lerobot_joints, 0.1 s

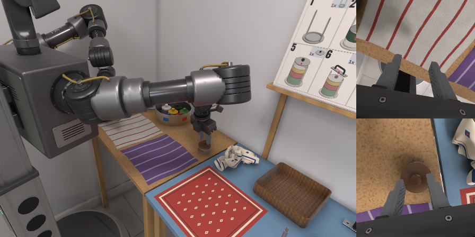R joints 110 56 -124 116 -66 -11 -18, 502 -405 869, 25 -7 -97, -26 -97 0, 36. L joints 115 -8 -108 128 -62 4 44, 332 0 908, 8 0 -100, 0 -100 0, 46. Torso joints 676. Base. Camera -222 -756 1418, 71 50 -49, 59 -80 5
{"right_j1.pos": 109.9, "right_j2.pos": 55.7, "right_j3.pos": -123.5, "right_j4.pos": 115.7, "right_j5.pos": -65.7, "right_j6.pos": -11.5, "right_j7.pos": -17.9, "right_grip.pos": 32, "left_j1.pos": 115.2, "left_j2.pos": -8.3, "left_j3.pos": -107.8, "left_j4.pos": 128.1, "left_j5.pos": -61.5, "left_j6.pos": 3.7, "left_j7.pos": 43.9, "left_grip.pos": 42, "t1.pos": 676.0, "forward.pos": 0.0, "left.pos": 0.0, "turn_left.pos": 0.0}

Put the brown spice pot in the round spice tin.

{"right_j1.pos": 108.2, "right_j2.pos": 55.4, "right_j3.pos": -123.6, "right_j4.pos": 114.5, "right_j5.pos": -64.3, "right_j6.pos": -12.5, "right_j7.pos": -19.0, "right_grip.pos": 32, "left_j1.pos": 115.2, "left_j2.pos": -8.2, "left_j3.pos": -107.8, "left_j4.pos": 128.1, "left_j5.pos": -61.5, "left_j6.pos": 3.7, "left_j7.pos": 43.9, "left_grip.pos": 42, "t1.pos": 676.0, "forward.pos": 0.0, "left.pos": 0.0, "turn_left.pos": 0.0}
